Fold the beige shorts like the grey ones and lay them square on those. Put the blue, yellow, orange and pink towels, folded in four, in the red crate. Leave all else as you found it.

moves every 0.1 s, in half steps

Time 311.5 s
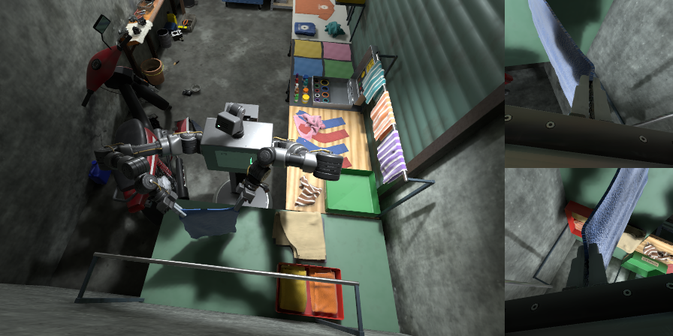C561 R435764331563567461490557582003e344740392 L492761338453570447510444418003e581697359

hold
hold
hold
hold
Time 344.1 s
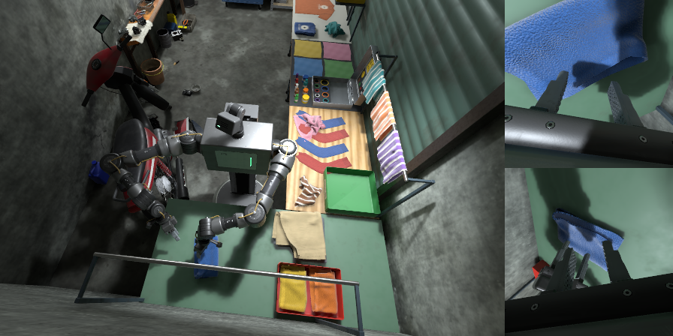C561 R411831322537581454464558573037e340760393 L442853307480594471459465416056e515775335

R473476500508522486500 L503504540515468506503
R473478500509522484500 L505504538514468505500e496504502
R471476499509524484500 L505504538515466503503e495496504
R471474499509524484500 L505504538515466503500e492496504
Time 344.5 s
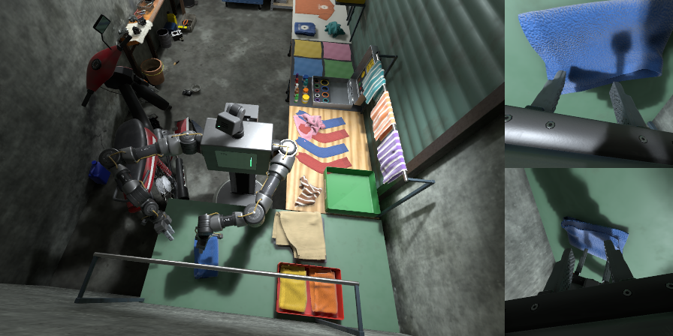C561 R405826322538579452483557581041e338760399 L443853314483596477482474405062e514776336

R470476500508524486503 L503504540515466506503e497494500
R472478502509522487500 L503504540515468506500e498492499
R473478500509522487500 L506502536515468503500e500492500
R478480499507518488500 L505502531512474504500e496490499
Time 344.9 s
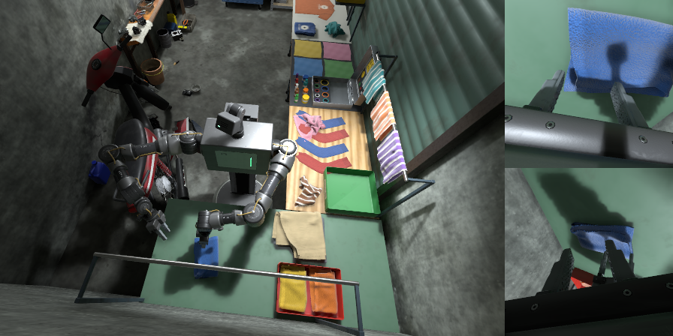C561 R399822322538579451502552585044e336759405 L444854322484597483505483402065e513775336

R484486498504514491500 L502502524509480501500e497490500
R491492499504508495500 L502502511504490501500
L501500506
hold
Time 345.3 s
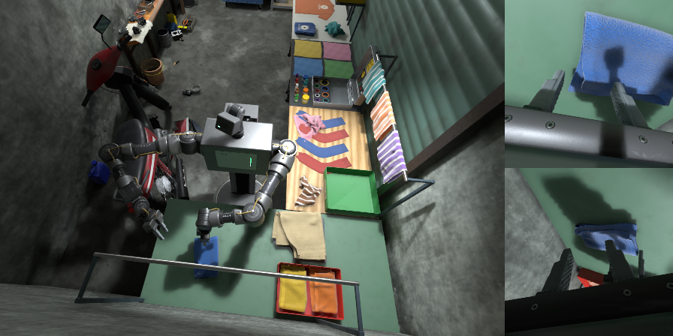C561 R397820321538578451508550586044e336759406 L444854325484598484511486402065e513774336

R502500501
hold
L500500500
L500502500
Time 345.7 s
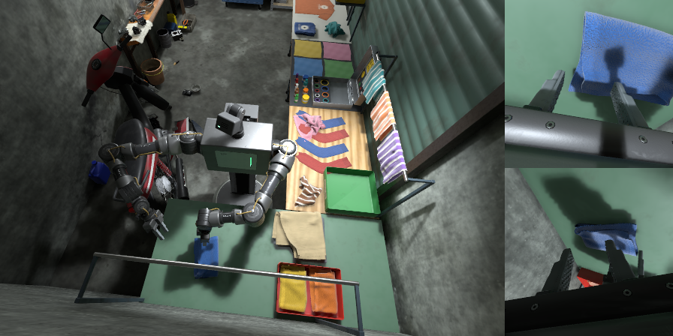C561 R397820322538578451508550586044e336759406 L444854325484598484511486402065e513774336

L501514498
L503528500
L503542500
L503546500
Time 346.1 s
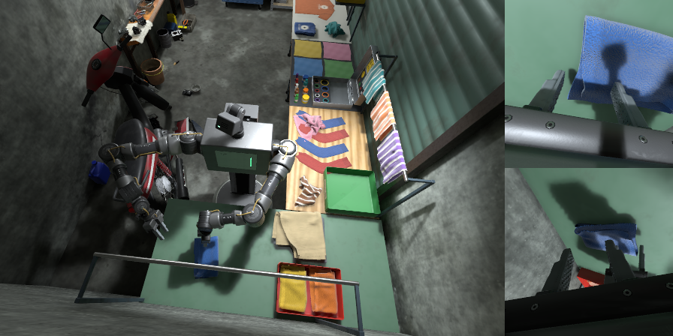C561 R397820322538578451508550586044e336759406 L444860324484598484511486402065e513777336

L503542500
L500532500
L500522500
L500518500
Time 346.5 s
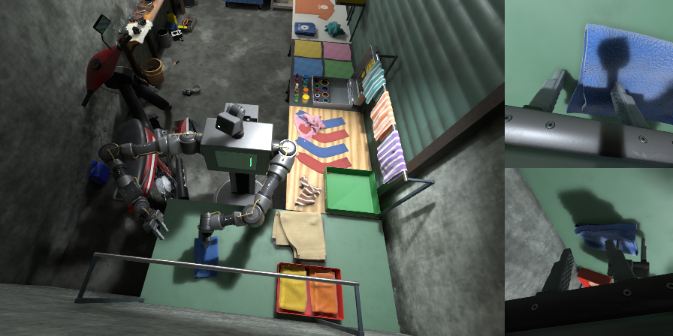C561 R397820322538578451508550586044e336759406 L444867324485598484511486402065e513782337

L500510500
L500506500500500500493
L501504498
L502504494497500500487
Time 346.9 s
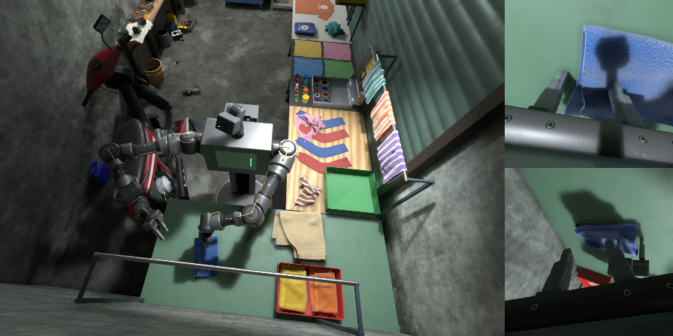C561 R397820322538578451508550586044e336759406 L444868324484597483511485402053e513783337

L503502492496500499500
L500502493494500498491
L501502491493500500500
L501504491493500500490
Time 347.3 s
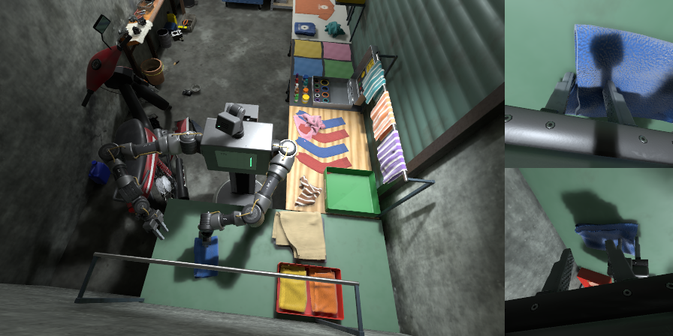C561 R397820322538578451508550586044e336759406 L444868322485596478511480403037e512783337

L503504490490500500500
L501504491487500498492
L503502490482500497500
L501504491478500496493
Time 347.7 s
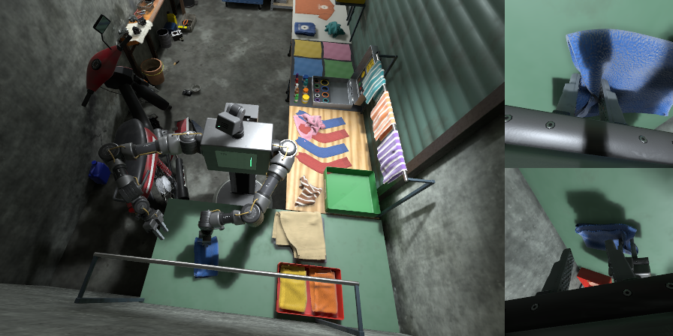C561 R397820322538578451508550586044e336759406 L445868320486594470511471405026e511782338

L503504490472500497500
L501504491470500498495
L503506490468500496500
L501506488469500495500
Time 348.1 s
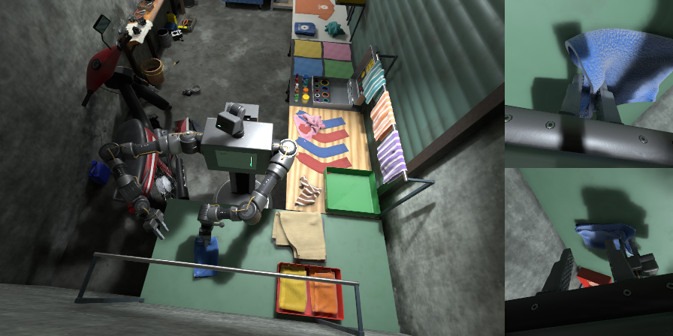C561 R397820322538578451508550586044e336759406 L445867320488585449510450414019e508783340

L501508488478498496500
L502510487488498499491
hold
L501508488497500500492
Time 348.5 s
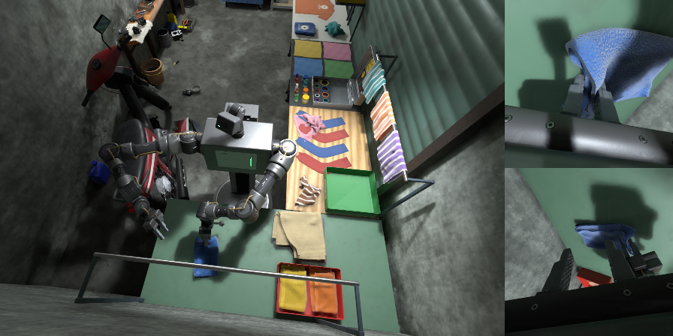C561 R397820322538578451508550586044e336759406 L445867319489582443510444418014e505784342

L501508488497500500492
L500506490499500502493
L500506493500500500493
L500508493500500500493
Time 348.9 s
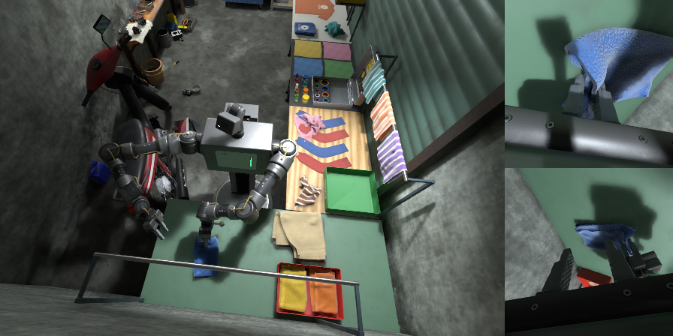C561 R397820322538578451508550586044e336759406 L445867319489582444510444418014e505784342

hold
hold
hold
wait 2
L504500491502500501500
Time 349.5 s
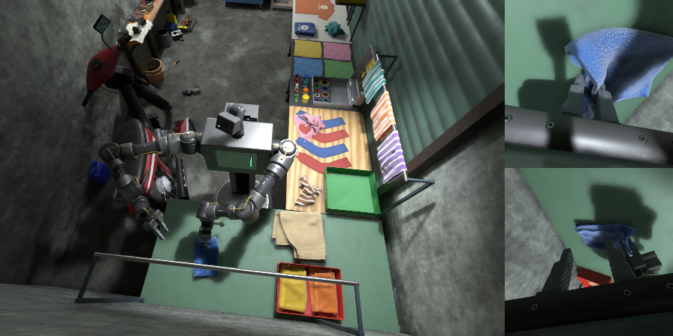C561 R397820322538578451508550586044e336759406 L445867319489582443510444418014e505784342

L507492488506500502500
L509480484512500501500
L512470484514500501500
L511460485516500502500e524462480
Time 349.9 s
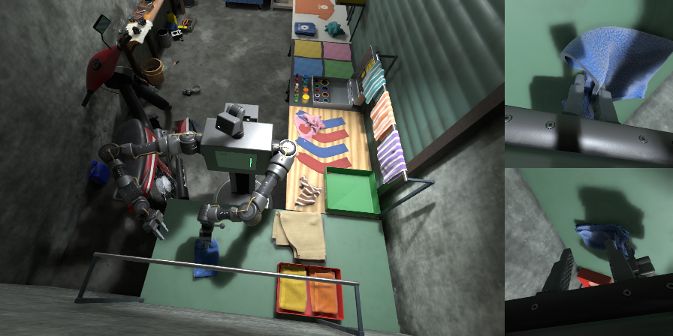C561 R397820321538578451508550586044e336759406 L446865317488585448510449415014e509781339

L511456485516500502500
L507452483512500501500
L510450480507500500500
L508442476504500501500e515454489
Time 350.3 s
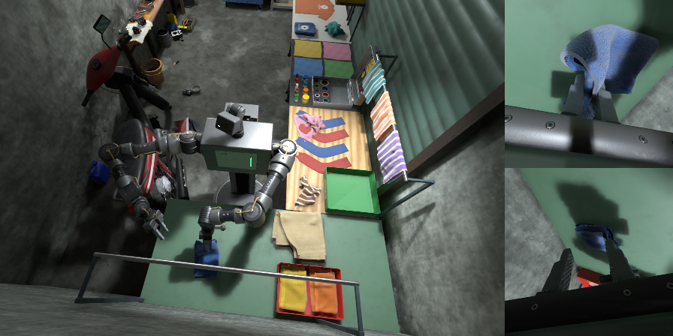C561 R397820322538578451508550586044e336759406 L448854313488589456510457410014e513773335

L504436474e506434492
L505432476503500500500e505434496
L506432482e503436500
L508428486e510434500
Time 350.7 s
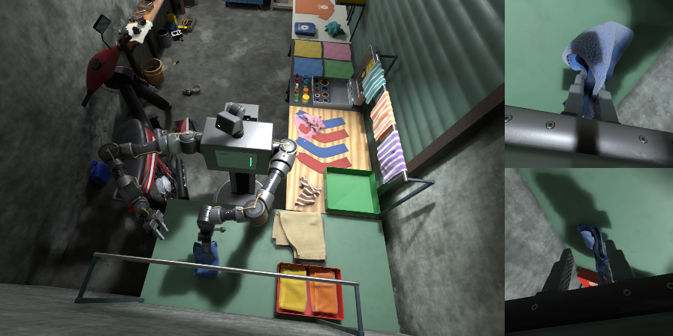C561 R397820322538578451508550586044e336758406 L449840308487590458510459409014e515760334

L510434493e512428504
L515434496e514426505
L518434499e519436504
L520434503e522442504
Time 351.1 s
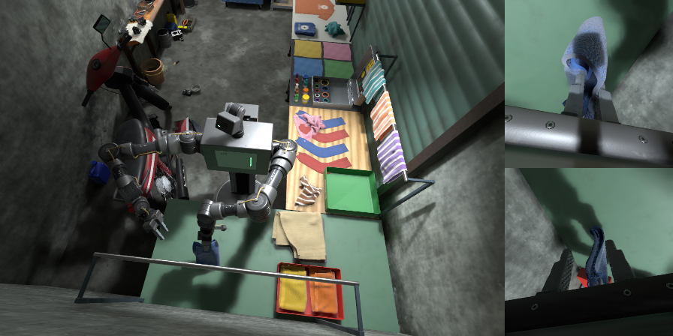C561 R397820322538578451508550586044e336758406 L452828307487590458510459409014e518746335

L522436504e521438508
L520448503e519446509
L518460503e518462506
L524470500e528474498
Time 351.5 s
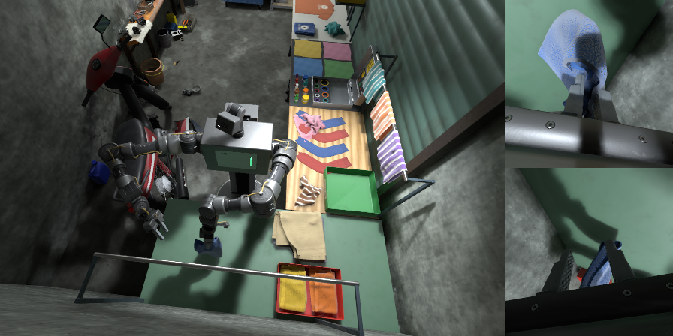C561 R397820322538578451508550586044e336759406 L456815307487590458510459409014e522735337

L536472494502502501500e544472495
L557462487499506502500e564454497
L575452485498506503500e583446498
L583448484499508502500e597454496
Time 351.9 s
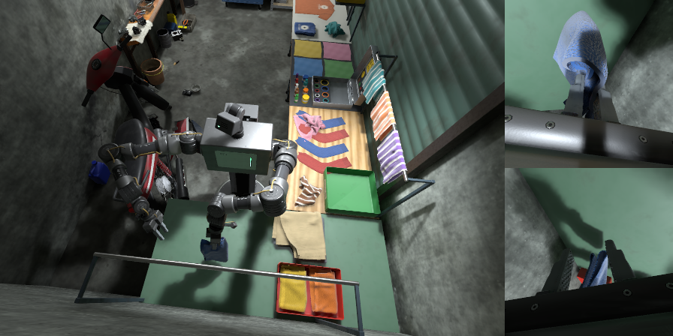C561 R397820321538578451508550586044e336759406 L467808305485589457508458410014e534726336

L585452482499508502500e600468496
L582458478499508502500e597476499
L584464477499506502500e599482503
L584470477499506502500e597488506
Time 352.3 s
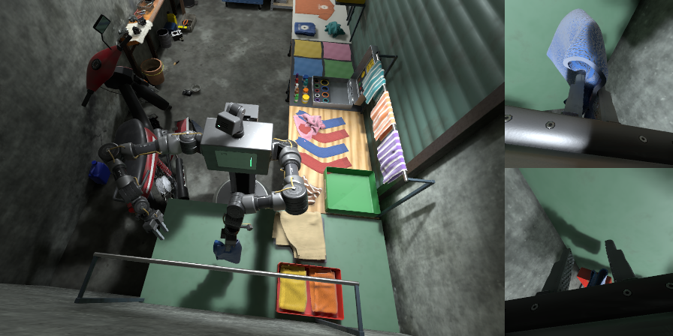C561 R397820322538578451508550586044e336759406 L484799301481588457504457410014e555721336

L585476478499508502500e599496507
L586484476497508500500e595502509
L589490473496506499500e591506512
L587492469496504499500e585508515
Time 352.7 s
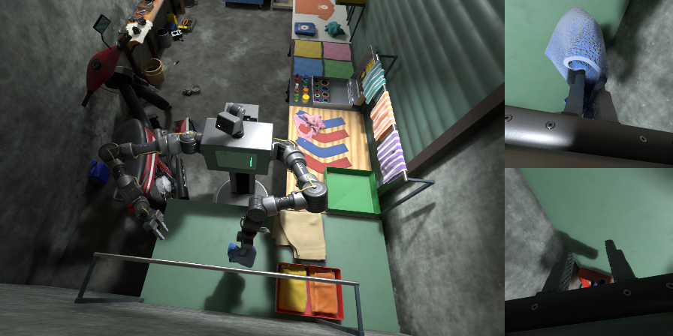C561 R397820322538578451508550586044e336759406 L502795296479587456500455411014e575721338

L588492468494504498500e587520514
L591494467494504498500
L592496465494502498500
L591496463493502500500
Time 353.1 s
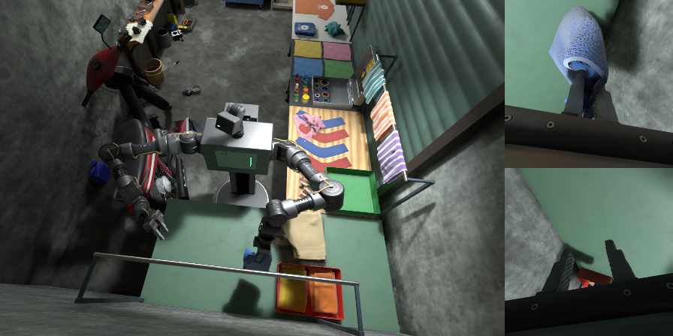C561 R397820322538578451508550586044e336759406 L520794289478586453497452413014e592725341

L590496462491504499500
L590496462492504497500
L588496460494502498500e559516531
L585498461494502498500e555516530
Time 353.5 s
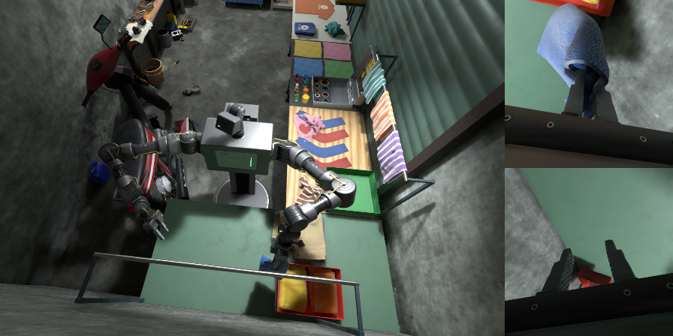C561 R397820322538578451508550586044e336759406 L539793281478584450495448415014e606730347

L584498462493504500500e552518530
L580498464493502500500
L580498464493502500500
L582498466
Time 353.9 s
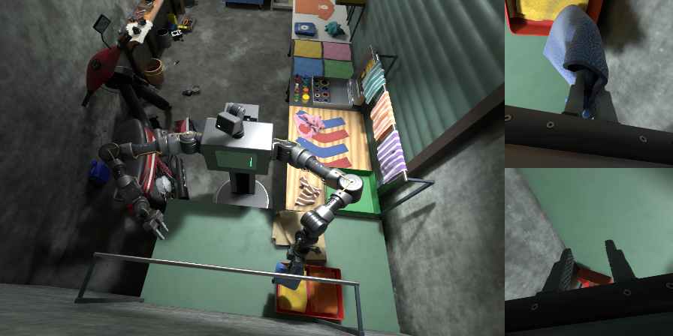C561 R397820322538578451508550586044e336759406 L554793275477582447493444417013e616734353

L584500467496500499500
L585500465496500499500
L585502465494500501500
L585502465494500501500e523510519
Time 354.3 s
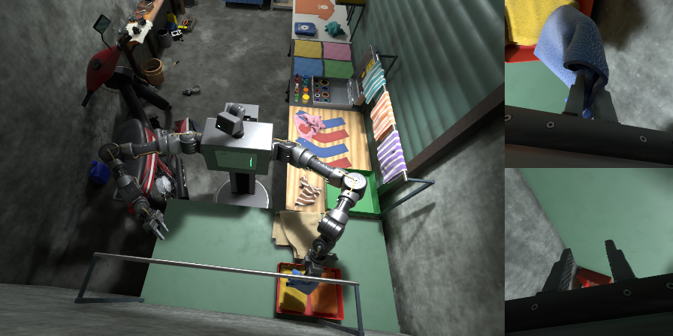C561 R397820322538578451508550586044e336759406 L571793267477580445492442419013e622738357

L582502466e517508515
L576500467496500499500
L574502467496498499500
L568504468494498501500
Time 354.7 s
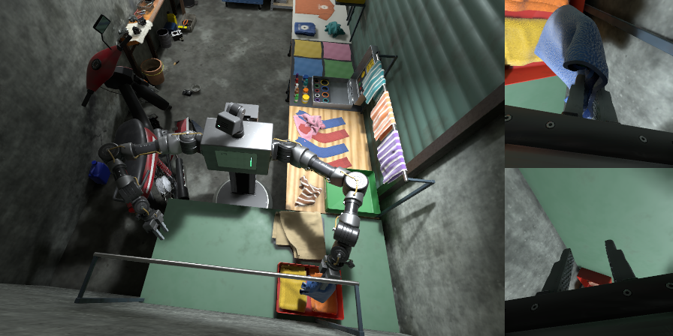C561 R397820322538578451508550586044e336759406 L590794259477578442493439421013e625740359

L562506469494500501500
L554506467496500499500
L544504467496500499500
L532506469496500499500
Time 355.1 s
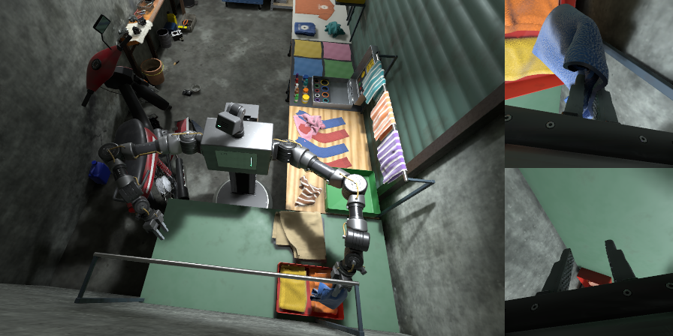C561 R397820322538578451508550586044e336759406 L601795253477577440493437423013e624743357

L525508469493500500500
L518514469
L515520469494498501500
L512528469
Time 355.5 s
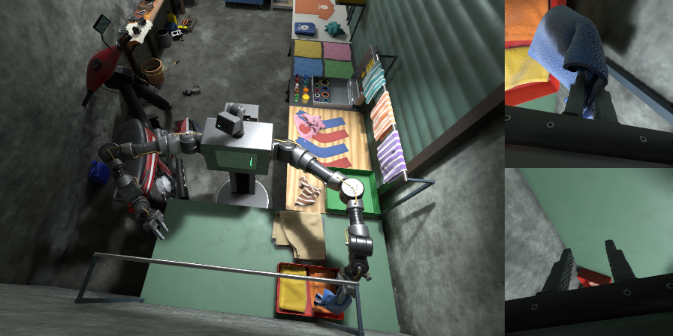C561 R397820322538578451508550586044e336759406 L606798246477575438493435425013e621745353

L511534468496500499500
L508538469496500499500
L505540469494500501500
L502534474
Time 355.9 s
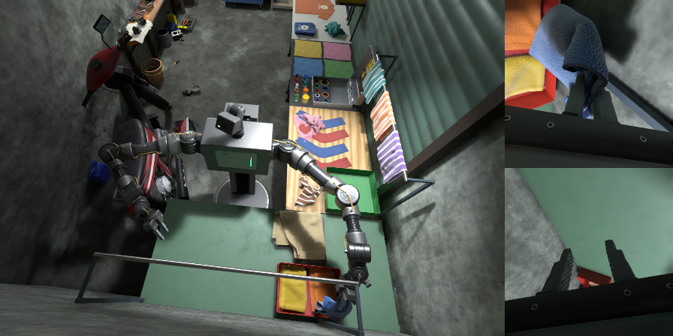C561 R397820322538578451508550586044e336759406 L607805240477573436493433426013e617751348

L501526481497500500500
L500512490
hold
hold
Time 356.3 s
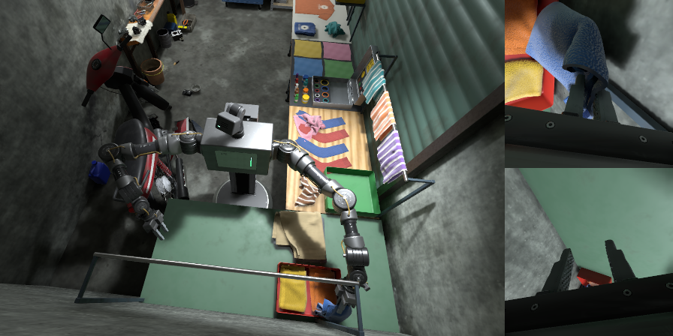C561 R397820322538578451508550586044e336759406 L608809237477572435493432427013e614753345

hold
hold
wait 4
L500500500
L498506499497496500500
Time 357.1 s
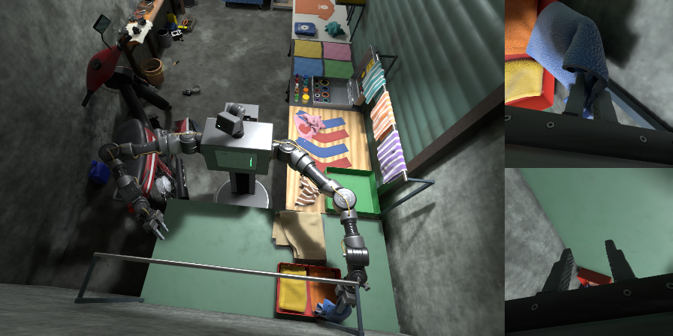C561 R397820322538578451508550586044e336759406 L608809237477572435493432427013e614753346

L497512498497490500500
L496518492500482500500
L497520488500478500500
L494518481500478500500
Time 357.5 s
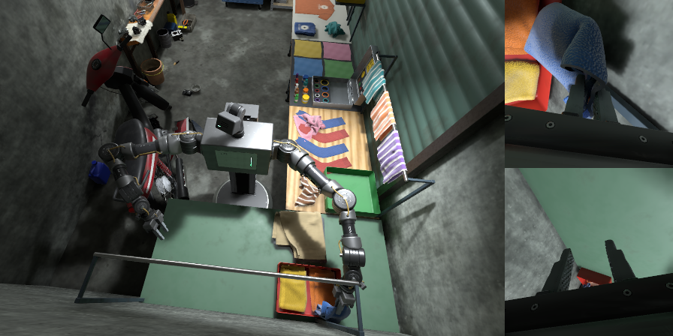C561 R397820322538578451508550586044e336759406 L607813236484572433501432427013e614755345

L495512476497480500500
L496508475497480500500
L498510479497482500500
L499516487e485504489
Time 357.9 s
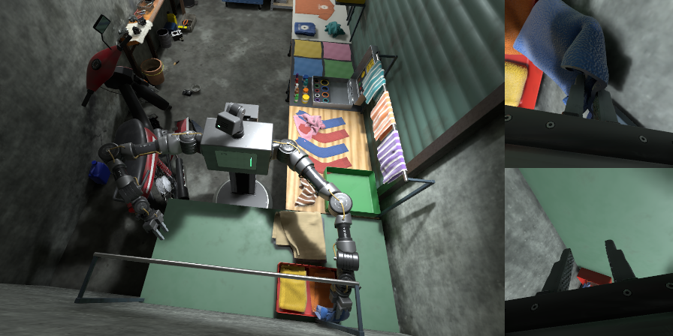C561 R397820322538578451508550586044e336759406 L606815231493571430511431429013e610758342

L500526500
L502524514503502500500
L502518524507506500500
L505514541512510501500
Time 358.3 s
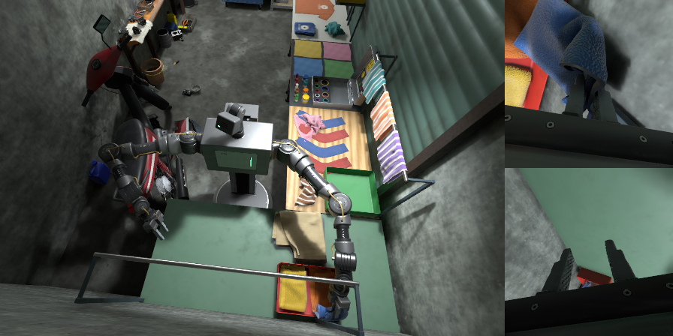C561 R397820322538578451508550586044e336759406 L606820233493572431510432427013e611758342

L506512556513514502500
L507510565513514502500
L507510565515514503500
L505518558516512502500
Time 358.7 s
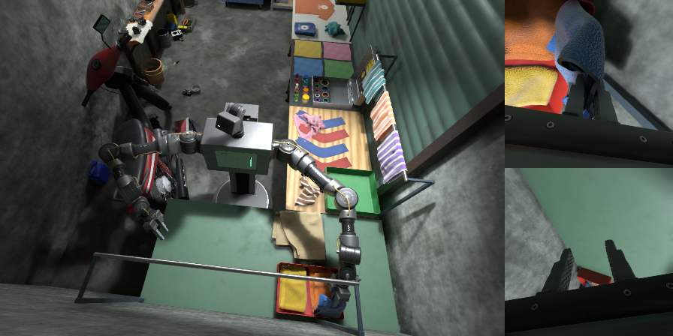C561 R397820322538578451508550586044e336759406 L608822245485578439504439421013e619757349

L504524552516510499500
L503530547516510499500
L504534545516510499500
L506540546517508500500
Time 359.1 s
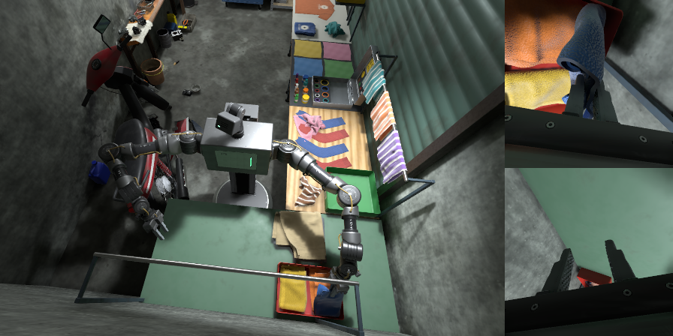C561 R397820322538578451508550586044e336759406 L608828255482584449498448415013e622757352

L505542544517508500500
L503544540516510499500
L502544534516510499500
L500544530516506499500
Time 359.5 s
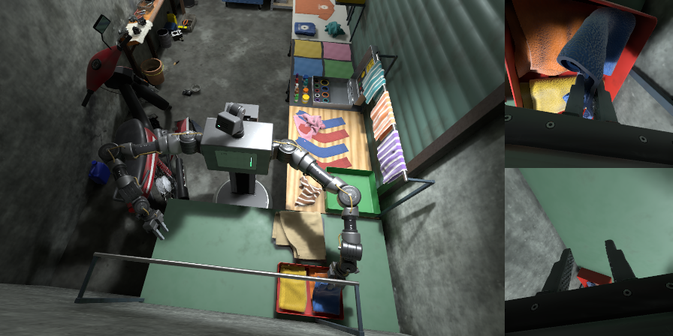C561 R397820322538578451508550586044e336759406 L609837263479589460492458410013e623759352

L500542527516502499500
L501544526514500498500
L504546525514500498500e487512488
L504546522516500499500e481512481
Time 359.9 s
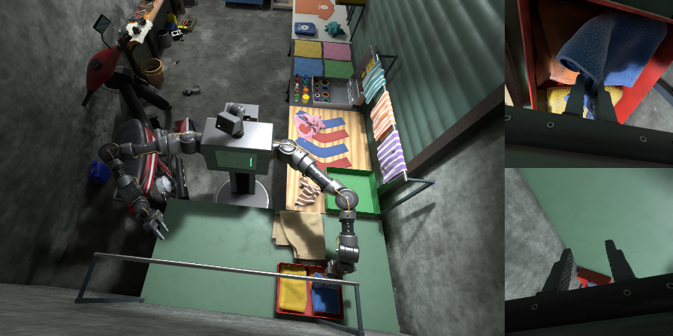C561 R397820322538578451508550586044e336759406 L610846269480593469491467406013e621762350

L503544517516500499500e478514476
Re500496500 L501538513511500498500e481518481
L500526507508500499500e487514488
Re500494500 L501514506e489508492
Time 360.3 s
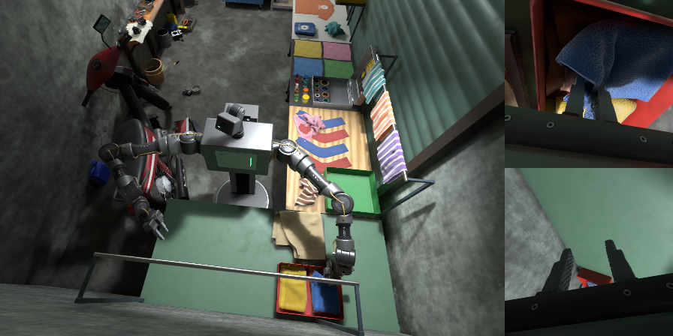C561 R397820321538578451508550586044e336759406 L610854271480595477491475404013e617765346

Le495506496
hold
hold
hold
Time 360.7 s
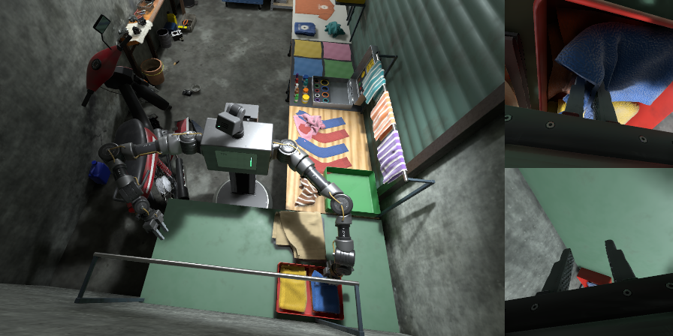C561 R397820322538578451508550586044e336759406 L610855272481596478491476403013e616765346

hold
hold
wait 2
L500500500500500500508
L500498500502500501517
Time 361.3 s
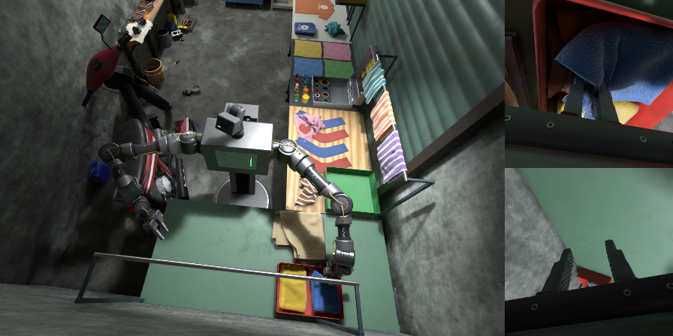C561 R397820322538578451508550586044e336759406 L610855272480596478491476403022e616765346

L500496500503500500500
L500494500503500500509
L499492502503500500500
L500488503503500500507
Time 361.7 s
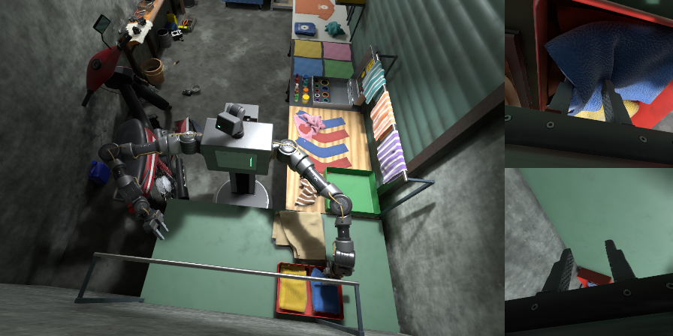C561 R397820322538578451508550586044e336759406 L610854272480596480491477403037e615765345

L502486504503500500500
L501482506
L499474504
L501466506
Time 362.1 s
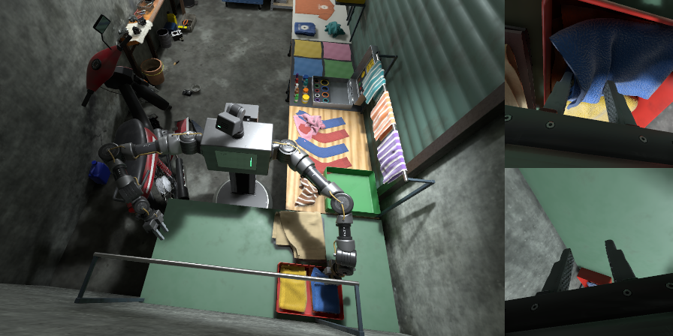C561 R397820322538578451508550586044e336759406 L610849273481596481491479403044e616762346

L500458507
L500452510497500500500
L496448509493500502500
L492448511492502504500
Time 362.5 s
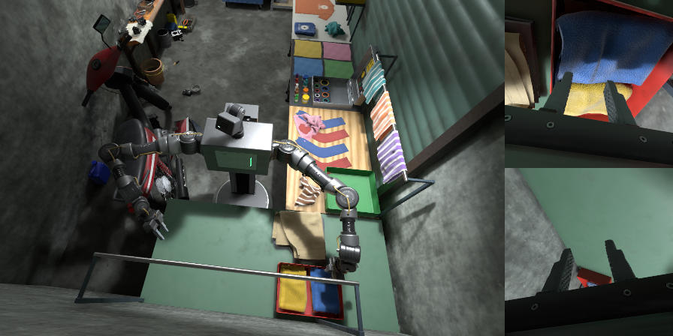C561 R397820322538578451508550586044e336759406 L610839274480595478491476403044e620757350

L478444516489502505500e535468538
L464440519488502506500
L454438523487502508500
L447444526487502508500
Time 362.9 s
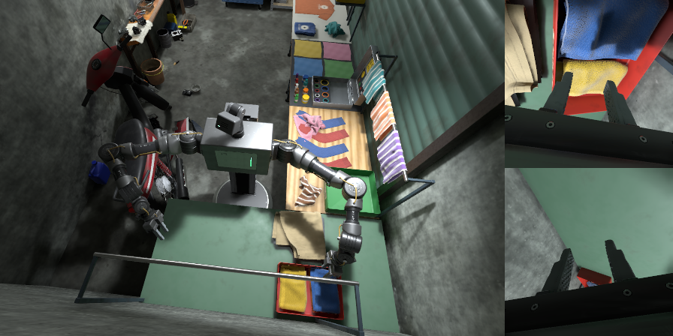C561 R397820322538578451508550586044e336758406 L602827278475592470491467406044e628751358

L442454525490502507500
L440466525491502509500
L433476528496504509500
L423480531497504508500
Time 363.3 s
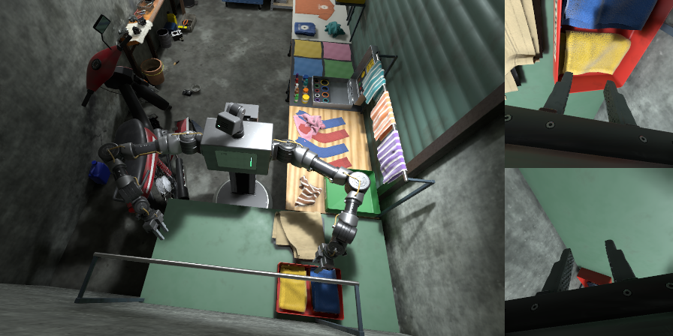C561 R397820322538578451508550586044e336758406 L589820284470589465491461408044e632751365

L416480530498504506500
L409482533499504509500e495490496
L405484535499504509500
L402486535499504509500
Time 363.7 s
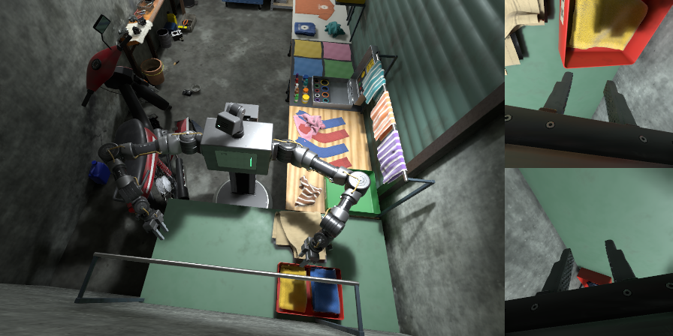C561 R397820322538578451508550586044e336758406 L570817291465587465491459409044e632749364

L401488534499502509500
L399490533497502508500
L400494531498504506500e469488468
L403498531500504507500
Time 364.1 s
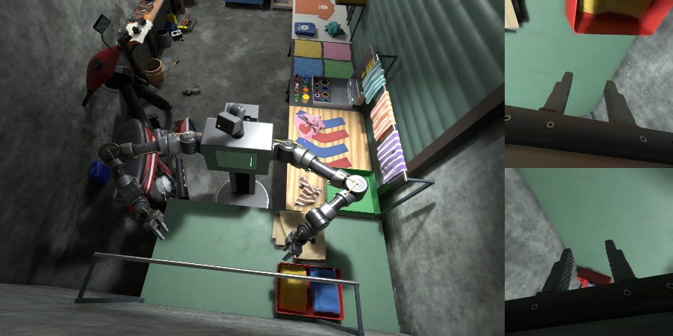C561 R397820322538578451508550586044e336758406 L552815297460585464492458410044e627748359

L409498530
L410498528499502504500
L410500528500502503500
L407500529502502504500e441486452
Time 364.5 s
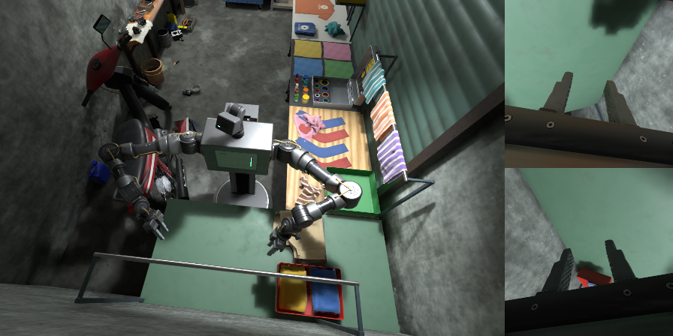C561 R397820322538578451508550586044e336759406 L533815303457583464492457410044e618746350

L408500527502502504500e437482454
L411500527499502504500
L426500523
L448500517500502503500
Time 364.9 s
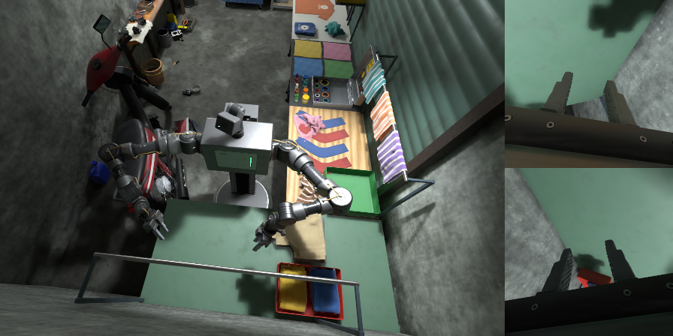C561 R397820322538578451508550586044e336758406 L513815308455582465492458410044e605743341

L471500509
hold
hold
hold
